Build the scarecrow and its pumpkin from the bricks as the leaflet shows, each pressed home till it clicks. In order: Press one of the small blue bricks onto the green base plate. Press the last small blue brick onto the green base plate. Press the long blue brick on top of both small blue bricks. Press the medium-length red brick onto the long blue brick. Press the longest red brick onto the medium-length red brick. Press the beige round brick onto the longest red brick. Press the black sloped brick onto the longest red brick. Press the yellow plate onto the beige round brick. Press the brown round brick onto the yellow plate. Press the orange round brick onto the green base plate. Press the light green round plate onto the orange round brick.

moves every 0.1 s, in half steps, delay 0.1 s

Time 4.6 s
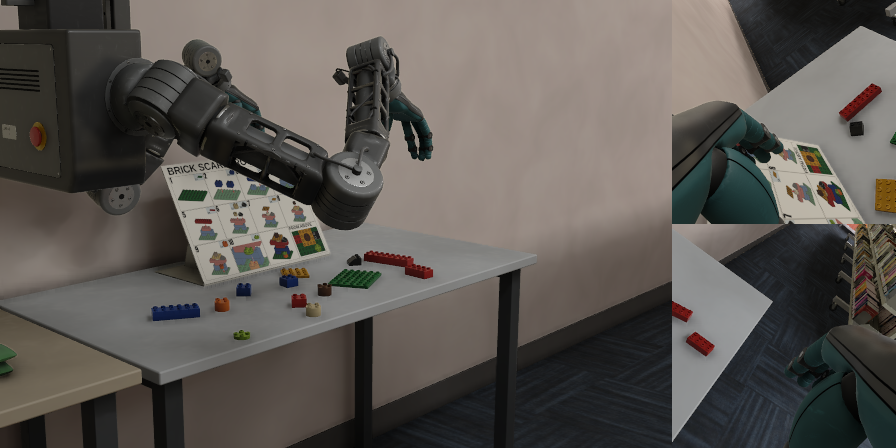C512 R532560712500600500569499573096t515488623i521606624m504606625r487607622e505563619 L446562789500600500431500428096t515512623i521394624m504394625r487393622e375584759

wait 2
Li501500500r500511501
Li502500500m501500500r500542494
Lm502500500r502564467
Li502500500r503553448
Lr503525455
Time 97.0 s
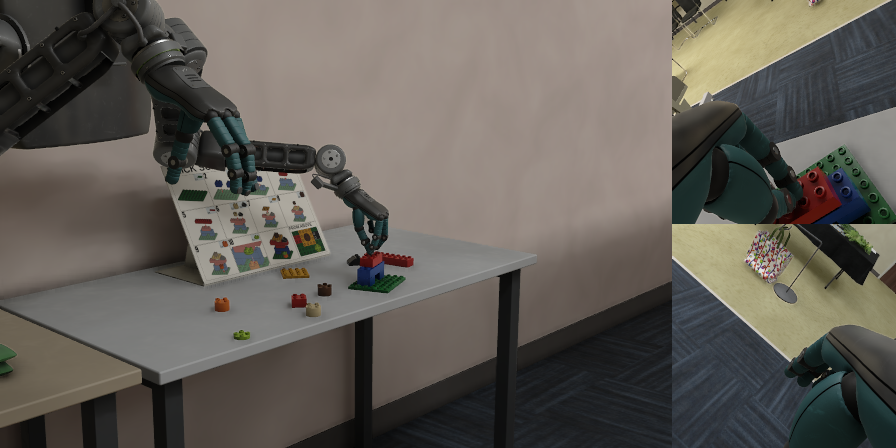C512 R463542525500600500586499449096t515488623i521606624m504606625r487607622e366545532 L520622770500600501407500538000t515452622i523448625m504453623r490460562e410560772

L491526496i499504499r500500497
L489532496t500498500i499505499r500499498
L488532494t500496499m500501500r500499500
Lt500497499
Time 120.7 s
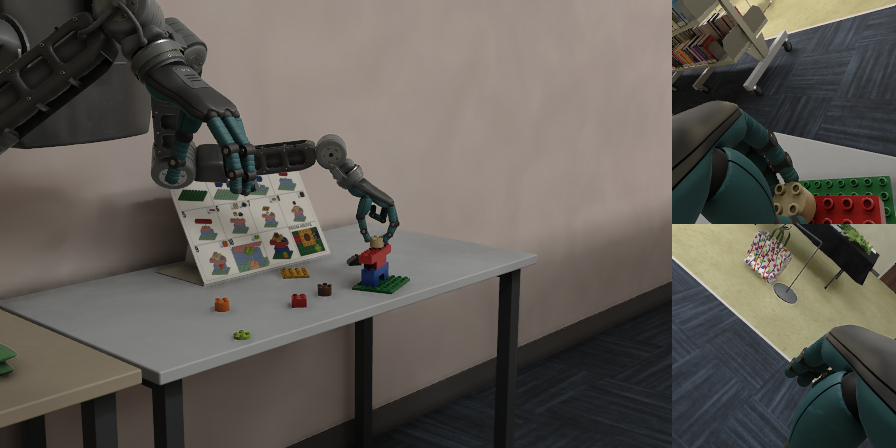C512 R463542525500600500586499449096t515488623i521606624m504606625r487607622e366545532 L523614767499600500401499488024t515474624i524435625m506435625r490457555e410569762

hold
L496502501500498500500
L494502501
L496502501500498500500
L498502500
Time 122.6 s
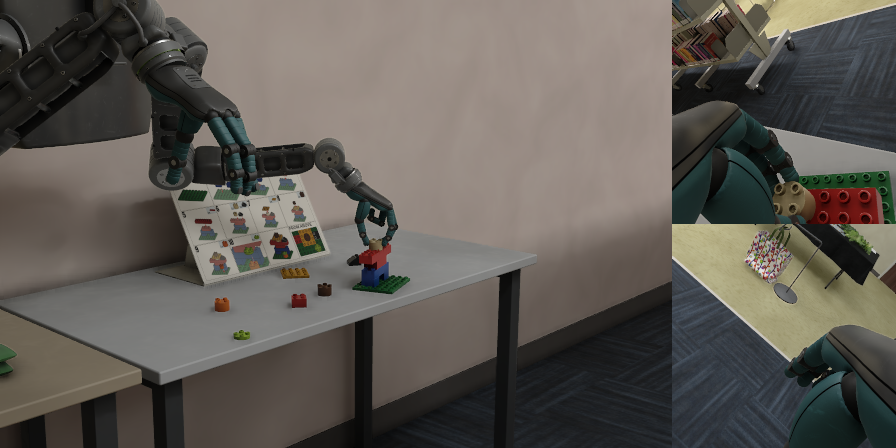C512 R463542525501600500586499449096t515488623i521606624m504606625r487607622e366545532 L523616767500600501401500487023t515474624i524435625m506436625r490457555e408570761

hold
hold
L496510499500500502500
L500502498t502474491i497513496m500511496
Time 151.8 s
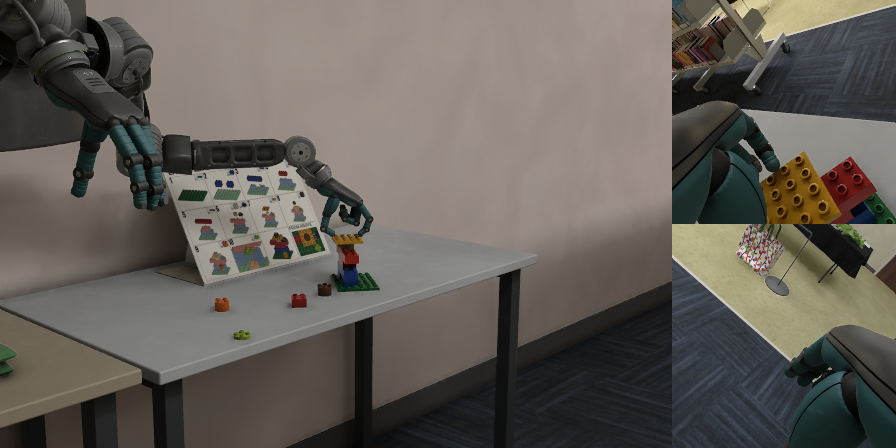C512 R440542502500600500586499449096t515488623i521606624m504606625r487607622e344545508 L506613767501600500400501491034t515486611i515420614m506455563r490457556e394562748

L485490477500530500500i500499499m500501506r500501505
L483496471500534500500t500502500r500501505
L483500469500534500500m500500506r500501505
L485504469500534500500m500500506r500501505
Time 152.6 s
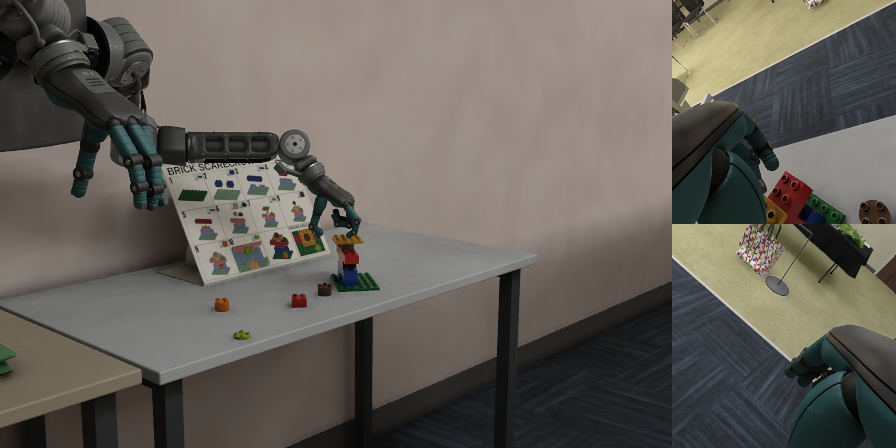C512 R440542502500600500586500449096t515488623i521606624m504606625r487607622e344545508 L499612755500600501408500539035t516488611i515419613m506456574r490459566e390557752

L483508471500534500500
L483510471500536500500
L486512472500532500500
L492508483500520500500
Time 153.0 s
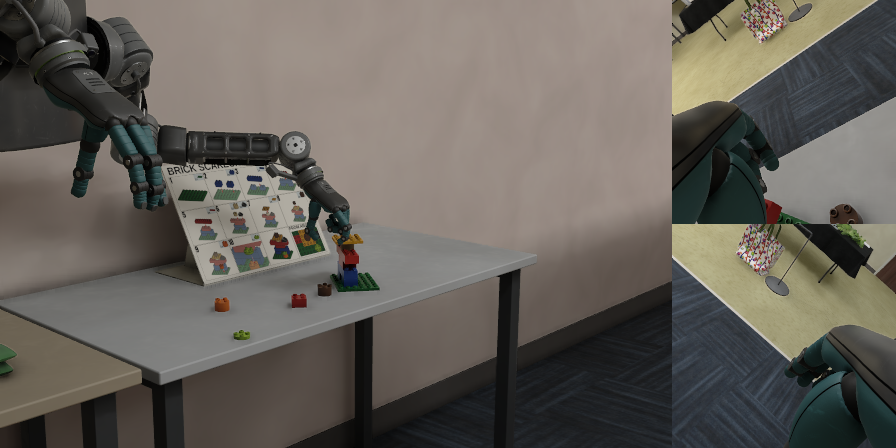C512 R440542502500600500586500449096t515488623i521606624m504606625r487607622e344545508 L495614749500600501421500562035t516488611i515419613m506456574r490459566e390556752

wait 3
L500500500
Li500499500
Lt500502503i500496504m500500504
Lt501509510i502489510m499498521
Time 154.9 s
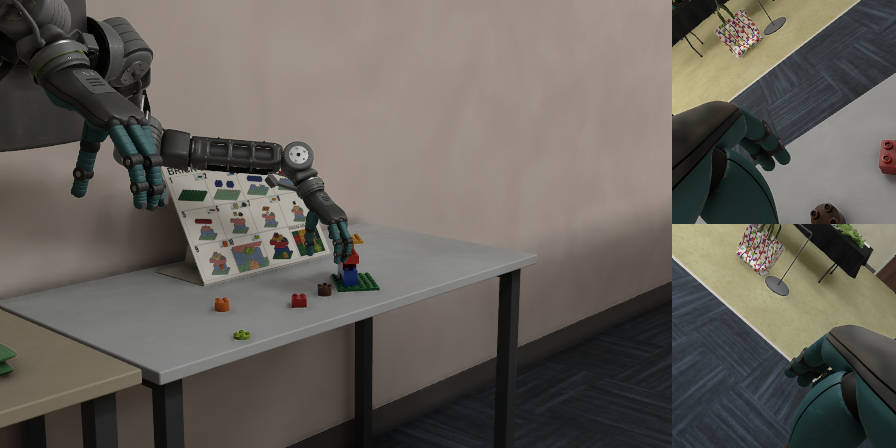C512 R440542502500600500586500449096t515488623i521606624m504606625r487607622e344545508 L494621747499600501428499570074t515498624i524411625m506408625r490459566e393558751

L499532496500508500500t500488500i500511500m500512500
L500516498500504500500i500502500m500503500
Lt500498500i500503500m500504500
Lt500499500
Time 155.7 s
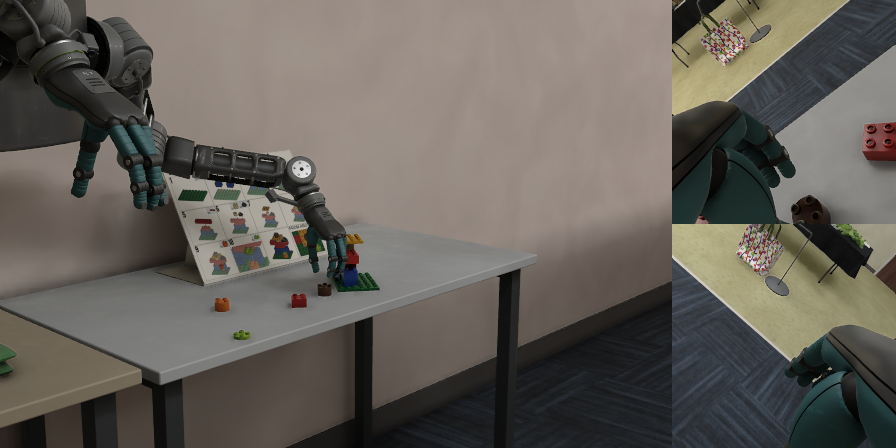C512 R440542502500600500586499449096t515488623i521606624m504606625r487607622e344545508 L494628746499600501433499574037t516479624i524427625m506426625r490460565e395560750

Lm500499500
hold
hold
L500516500
L502532500
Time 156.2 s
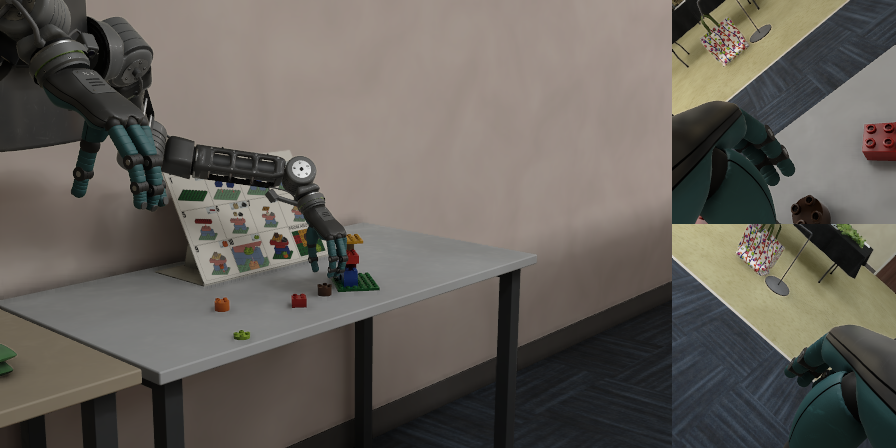C512 R440542502500600500586499449096t515488623i521606624m504606625r487607622e344545508 L494628746499600501433499574044t515483624i524424626m506424625r490459566e395560750

L502538500
L500534500t500495500i500505500m500505500
L500524500
L500514500i500506500m500505500
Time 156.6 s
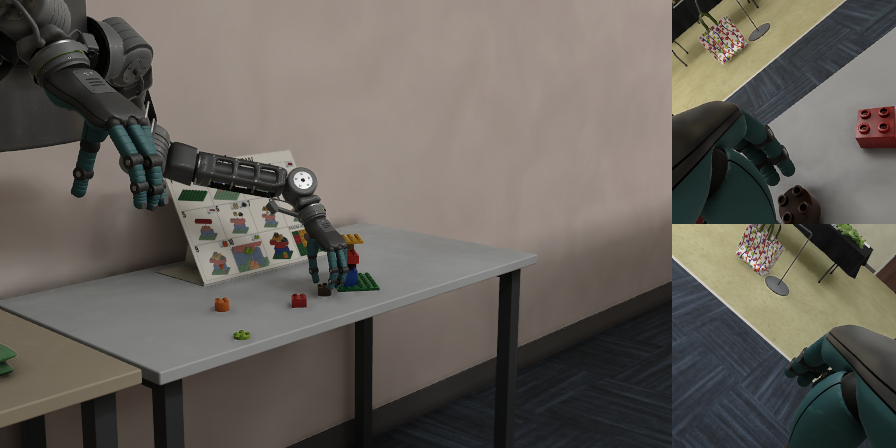C512 R440542502500600500586499449096t515488623i521606624m504606625r487607622e344545508 L494635746499600500433499574043t515482624i524425626m506424625r490459566e397562748

Lt500496500i500506500m500505500
Li500506500m500505500
Lt500497500i500506500m500505500
Lt500497500i500506500m500505500
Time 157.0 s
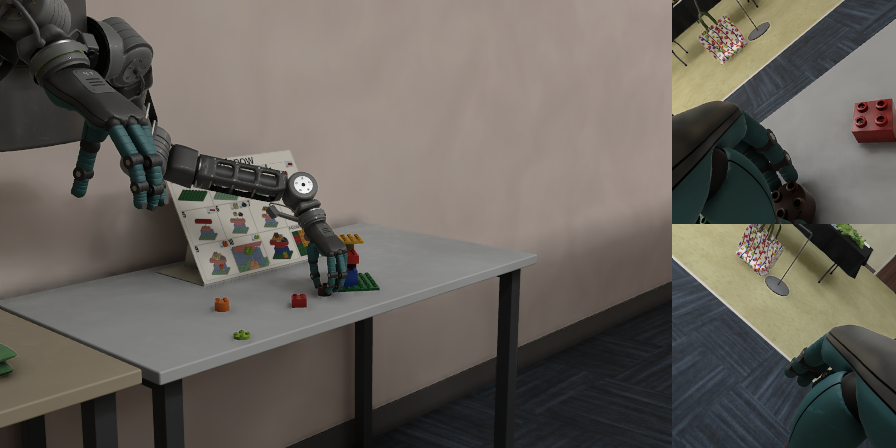C512 R440542502500600500586499449096t515488623i521606624m504606625r487607622e344545508 L494637746499600501433499574030t515477624i524433626m506431625r490459566e397563747

Lt500501500i500501499m500505500
Li500500499m500505500
L498498500t501493499i499505499m500502499r500500499
L498486500500502500500t502483496i499509498m500504497r500500497
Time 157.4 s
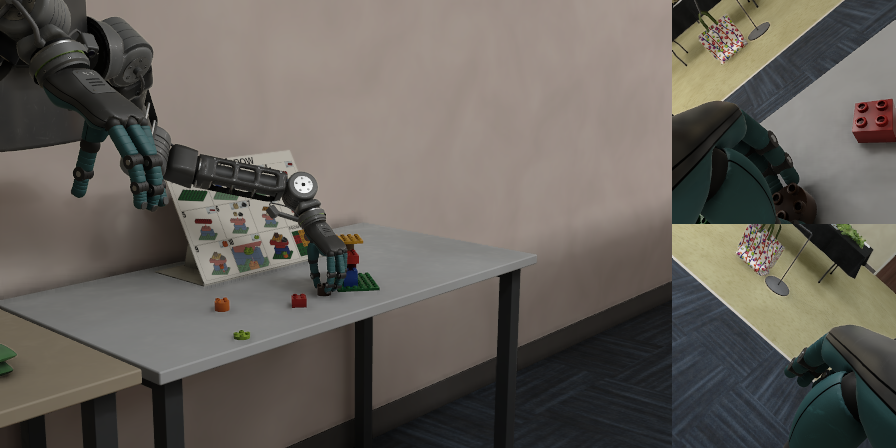C512 R440542502500600500586499449096t515488623i521606624m504606625r487607622e344545508 L494637746499600501433499574028t515479624i524435625m506436626r490459566e397563747

L500466500500506500500t501484497m500503498
L502444502500514500500t501484497i499509498m500505498r500500497e501474522
L503426505500522500500t501483496i498510497m500506498r500500497e506466527
L504410509500528500500t502483496e517462529
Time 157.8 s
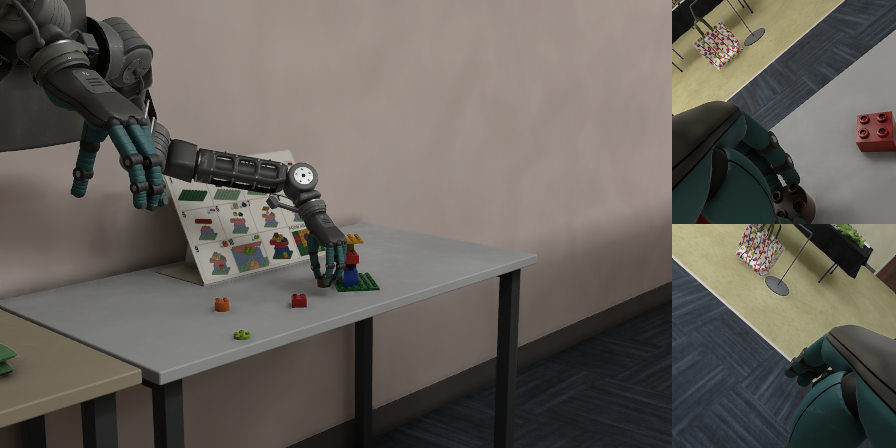C512 R440542502500600500586499449096t515488623i521606624m504606625r487607622e344545508 L494630746499600501437499577025t514476624i524436626m506435625r490459563e397560750

L509404514500532500500t502482495m500508497r500500497e526460527
L517408529500534500500t503480494i498512496r500500497e543460525
L527418545500534500500t503477493i498513496m499509496e561458523
L538450561500532500500r500499497e580458517
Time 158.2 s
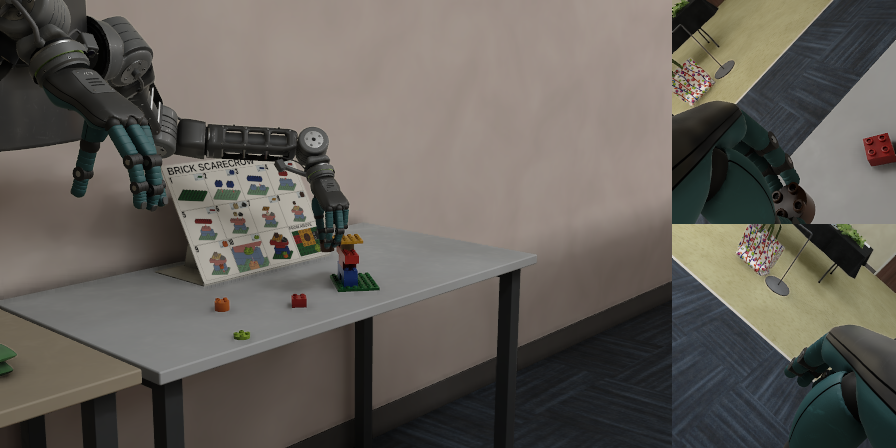C512 R440542502500600500586499449096t515488623i521606624m504606625r487607622e344545508 L496610749500600501456499590025t514475624i524436626m507436625r490459560e402551756

L544482570500530500500
L539504565500526502500r500499498
L530514553500522502500
L518522533500514500500r500499499
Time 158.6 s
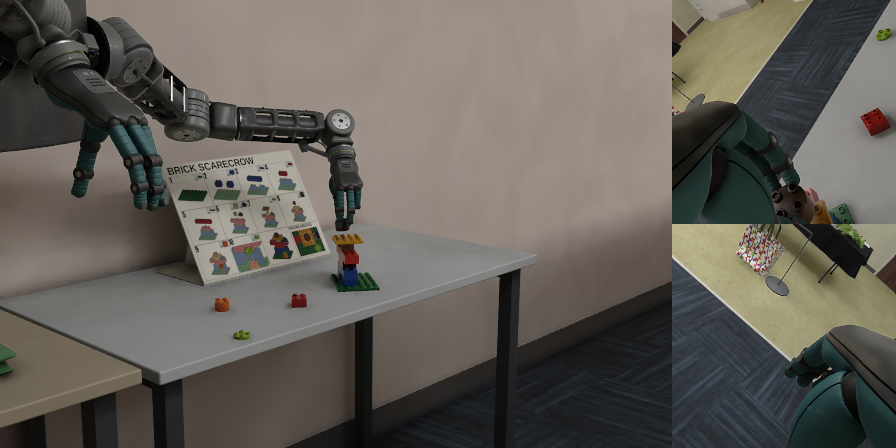C512 R440542502500600500586499449096t515488623i521606624m504606625r487607622e344545508 L504603763500600500478500598024t514475624i524436626m506436625r490458557e421543757

L507522515502506500500
L501516504502502500500
L500506502
hold
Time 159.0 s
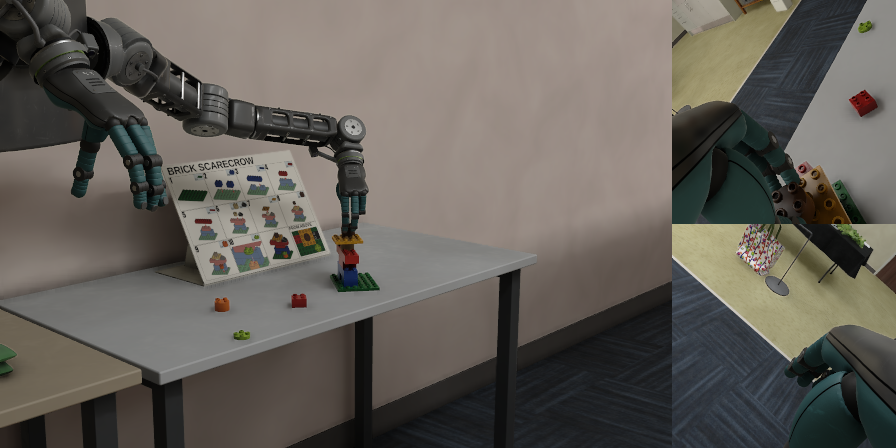C512 R440542502500600500586500449096t515488623i521606624m504606625r487607622e344545508 L507607767500600500485500599024t514475624i524436626m506436625r490457556e429541755

hold
L500502500498496509500
L502502500495494515500
L504500499496494511500
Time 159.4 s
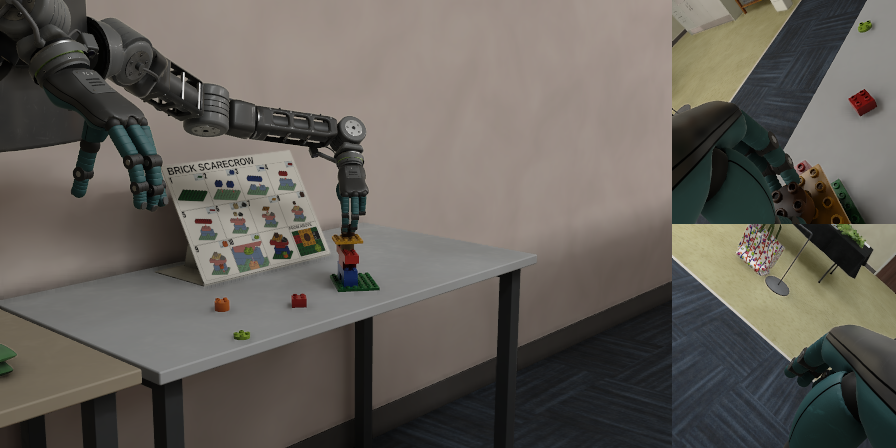C512 R440542502500600500586500449096t515488623i521606624m504606625r487607622e344545508 L506608768497600500484500599024t514475624i524436626m506436625r490457556e431541754

hold
L498502500498500502500
L500502500
L502502500
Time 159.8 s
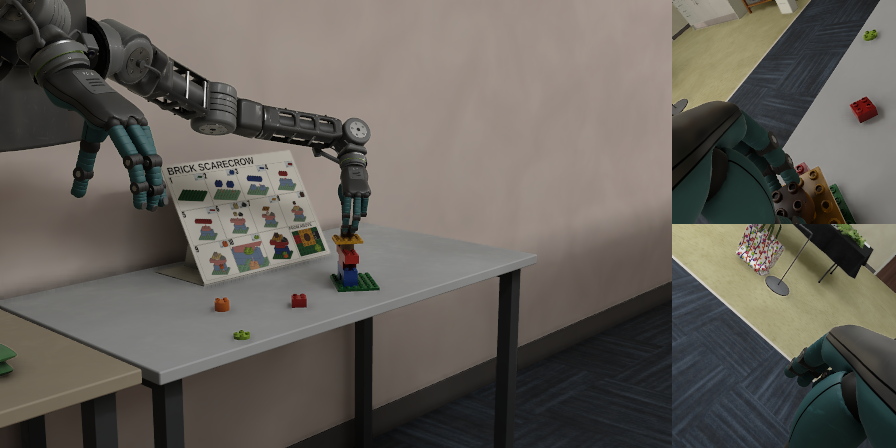C512 R440542502500600500586500449096t515488623i521606624m504606625r487607622e344545508 L507608768492600498482501598024t514475624i524436626m506436625r490457556e435540753

Li498514495m500509497
L498504498
L500504498
L500504500
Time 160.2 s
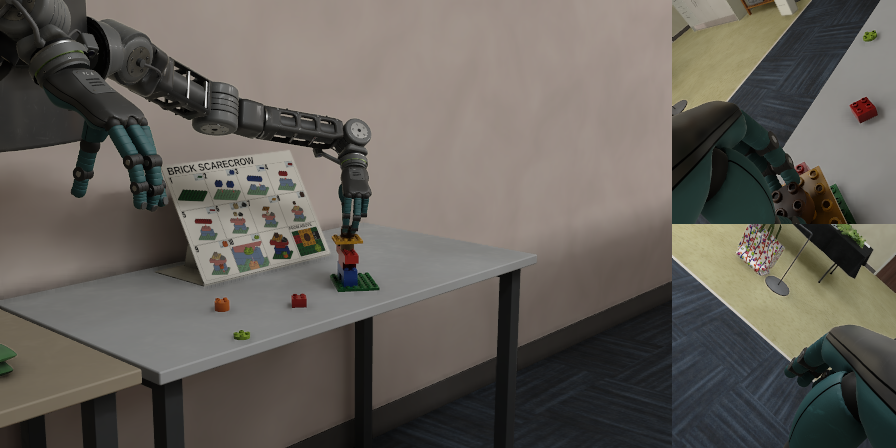C512 R440542502500600500586500449096t515488623i521606624m504606625r487607622e344545508 L507608767492600498482501598024t514475624i524437625m506436625r490457556e435540753

hold
hold
L498500498
L497496497
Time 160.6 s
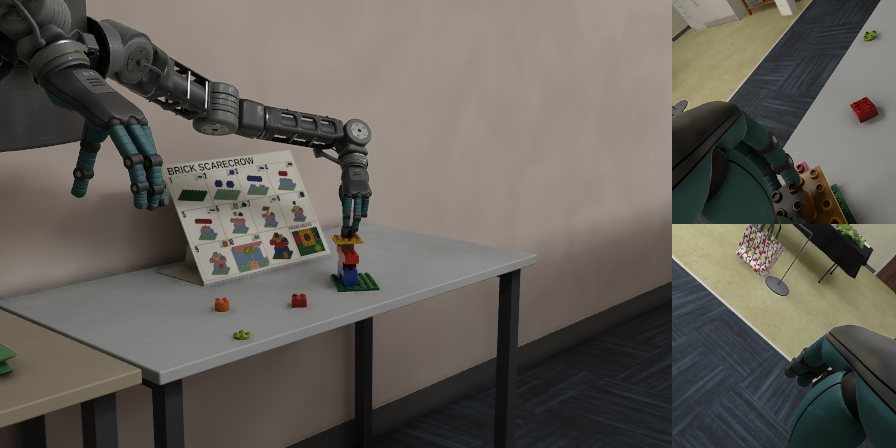C512 R440542502500600500586499449096t515488623i521606624m504606625r487607622e344545508 L507608767492600497482501598024t514475624i524437625m506436625r490457556e435540753

hold
hold
hold
L500502500
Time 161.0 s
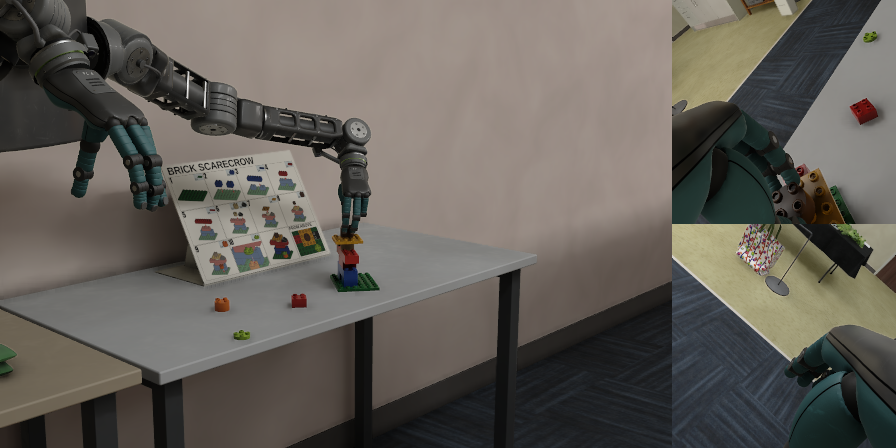C512 R440542502500600500586500449096t515488623i521606624m504606625r487607622e344545508 L507608767492600498482501598024t514475624i524437625m506436625r490457556e434540753

hold
L500502500
L500504500
hold
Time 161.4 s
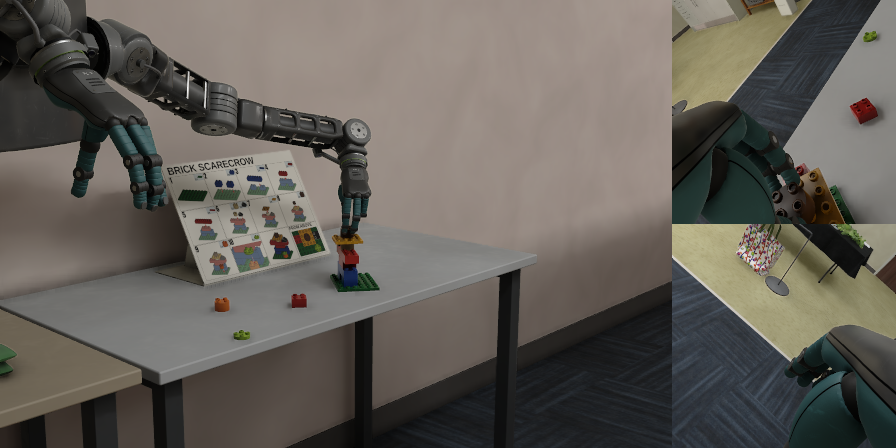C512 R440542502500600500586499449096t515488623i521606624m504606625r487607622e344545508 L507608767492600498482501598024t514475624i524437625m506436625r490457556e434540753

hold
L498506498t504474492i497516494m500510496
L498510498t505471490i497518493m500511495
L498514498t505470489m500512495
L495518497
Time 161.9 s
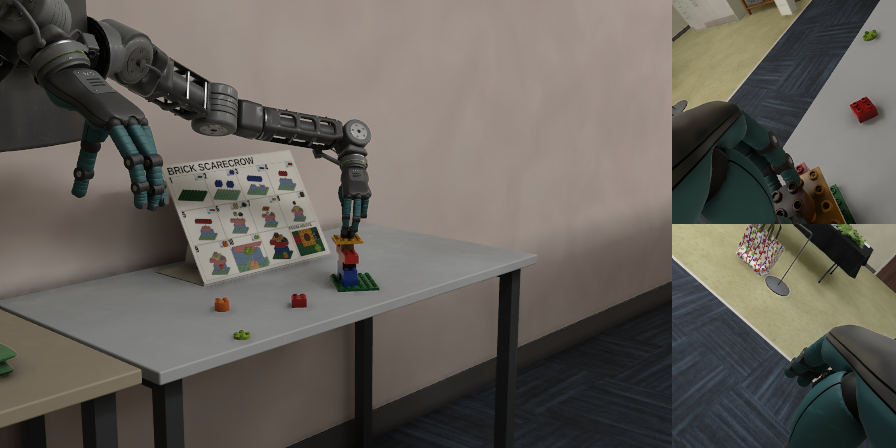C512 R440542502500600500586499449096t515488623i521606624m504606625r487607622e344545508 L507609767492600498482501598023t515475624i525437625m506436625r490457556e434540753

L493518495
L493518495
L493518495500498500500
hold
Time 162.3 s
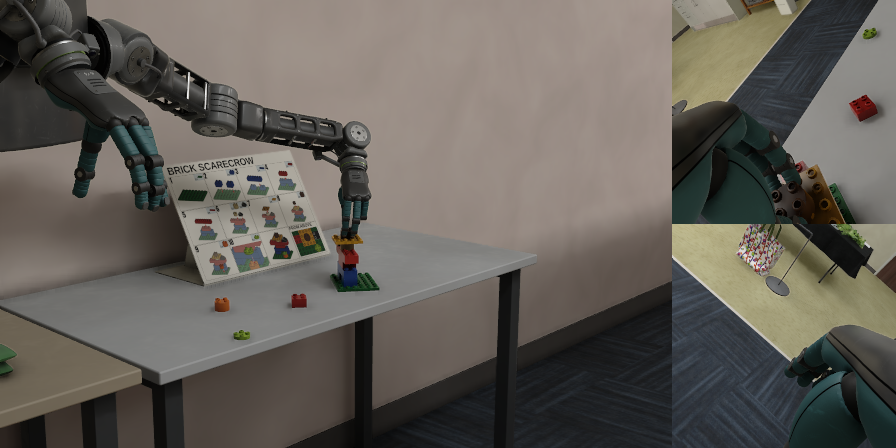C512 R440542502501600500586499449096t515488623i521606624m504606625r487607622e344545508 L507610767492600498482501598023t515475624i525438625m506437624r490457556e434541753

hold
L496508499t503477493i497513495m500508497
L498500500t501492499i499504499m500503500
L500498500t500501500i500499500m500499500
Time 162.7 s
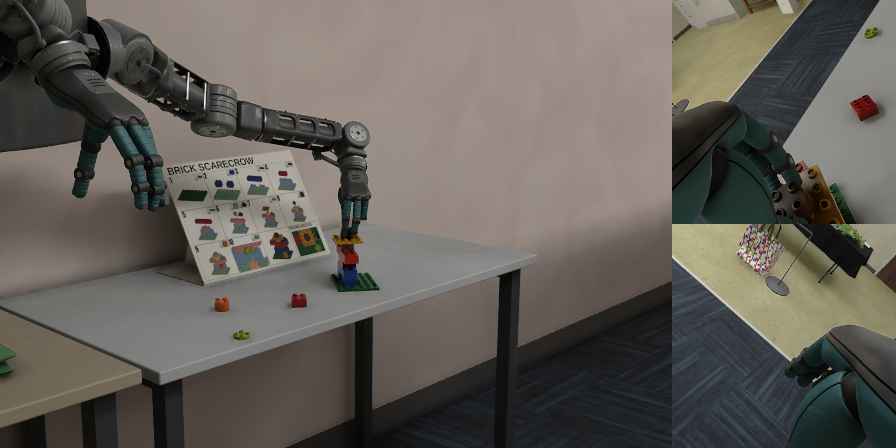C512 R440542502500600500586499449096t515488623i521606624m504606625r487607622e344545508 L507610767493600498481501598024t515475624i525437625m506437624r490457556e434541753

L500496500t500503500i500497500m500497500
Lt500504500i500495500m500495500
Lt500509500i500487500m500488500r500502504
Lt500507500i499489500m500490500r500501505
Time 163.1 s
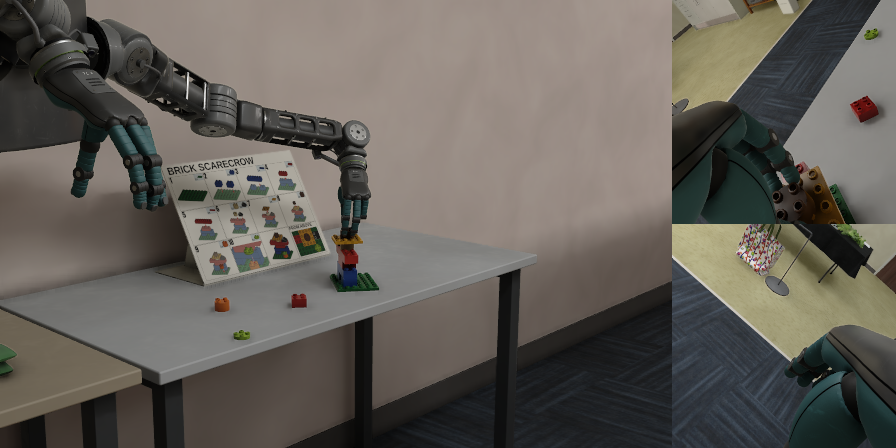C512 R440542502500600500586500449096t515488623i521606624m504606625r487607622e344545508 L507609767492600498481501598032t515479624i525433625m506432625r490457556e434541753

Lt500503500m500493500r500500506
L500498500t500499500i499498500r500501506
L500484500r500501505
L495470495500504500500
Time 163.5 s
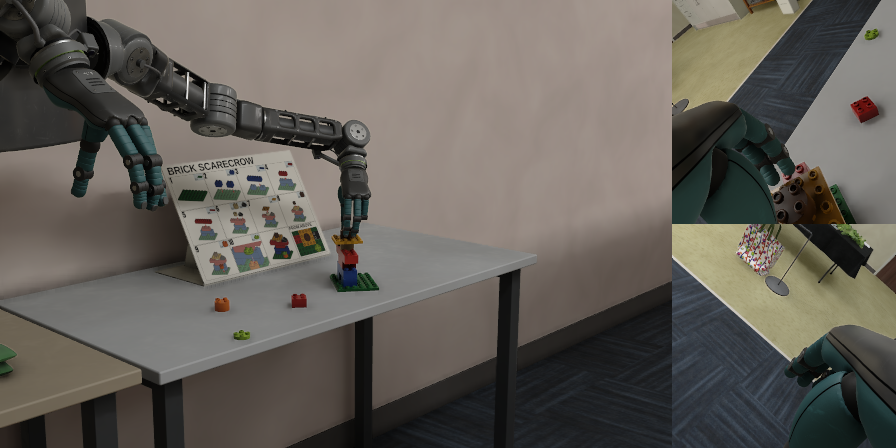C512 R440542502500600500586499449096t515488623i521606624m504606625r487607622e344545508 L507609767492600498481501598045t515484624i524423625m506424625r490459564e434541753

L473476479500514502500t500499500e466492520
L448492460501526504500
L434506451499534504500
L431516448499536504500
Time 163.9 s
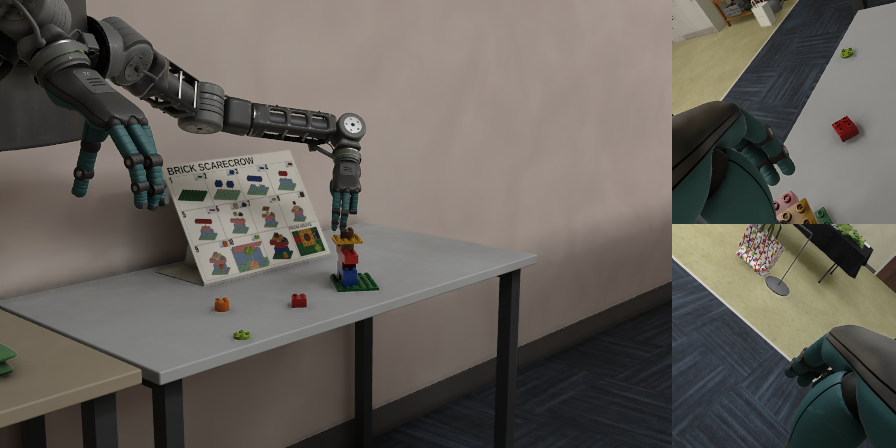C512 R440542502500600500586500449096t515488623i521606624m504606625r487607622e344545508 L499605761491600500495500600045t515483624i524423625m506424625r490459566e427540756

L433520447499536504500
L433522447499536506500
L433524447501536506500e461504507
L433524447501536504500e463500508
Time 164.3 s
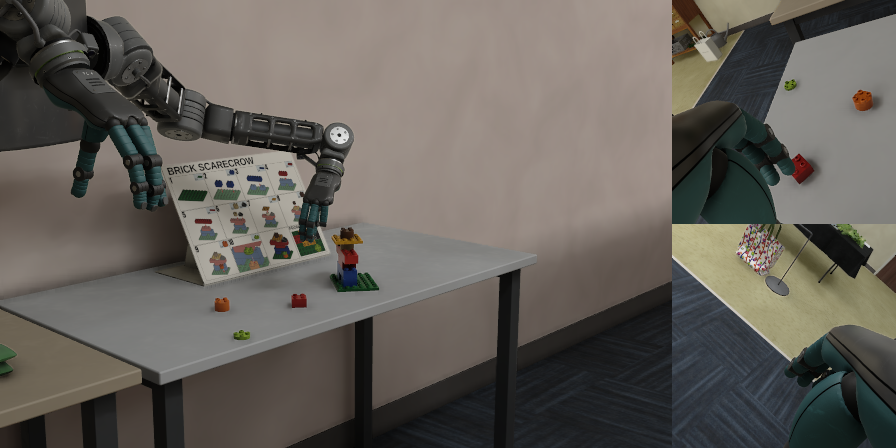C512 R440542502500600500586500449096t515488623i521606624m504606625r487607622e344545508 L484609750487599503522500598044t515483624i524423625m506424625r490459566e416543758

L433522447499536504500
L431522448501536506500
L433522447501536506500
L433522447501536504500
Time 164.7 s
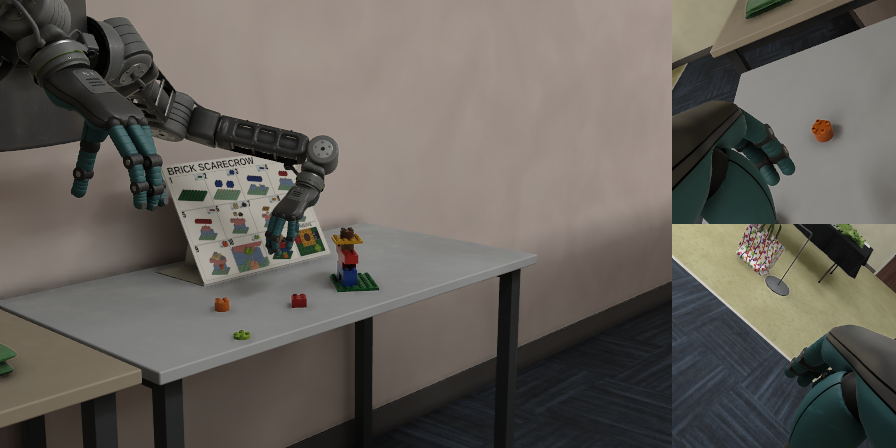C512 R440542502500600500586500449096t515488623i521606624m504606625r487607622e344545508 L469614739486599508548499588044t515483624i524423625m506424625r490459566e408544760

L433522447501534504500
L431522448503534503500e483490506
L433522447503536503500
L433524449503536503500
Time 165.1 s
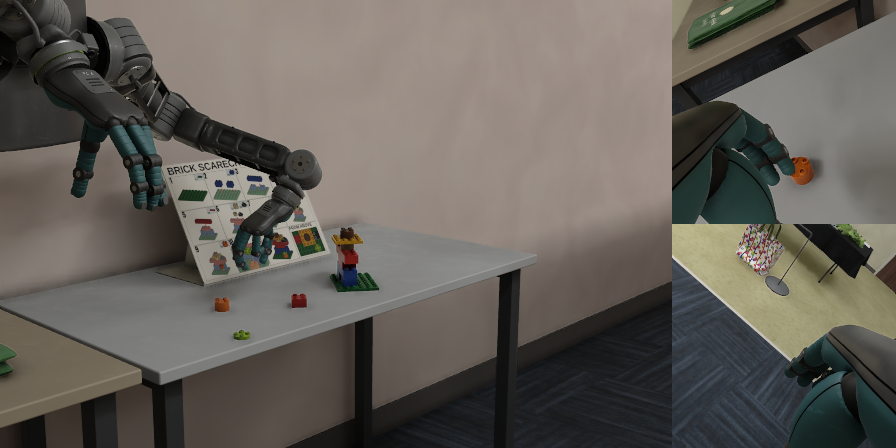C512 R440542502500600500586500449096t515488623i521606624m504606625r487607622e344545508 L454619727486598514570499572044t515483624i524423625m506424625r490459566e402543760

L439526454502532502500
L448528460502528502500
L463528471502522502500
L480524482500516502500
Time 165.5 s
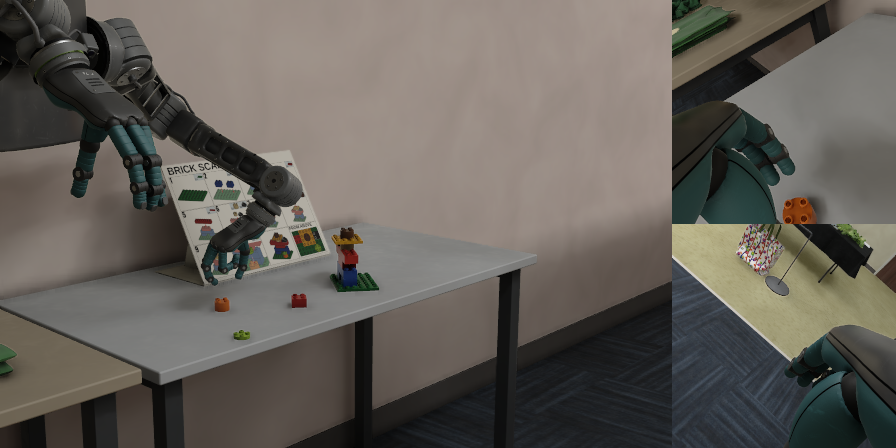C512 R440542502500600500586500449096t515488623i521606624m504606625r487607622e344545508 L442625718489597520585499553044t515483624i524423625m506424625r490459566e402542761

L490514492
L498506498500502500500
hold
hold
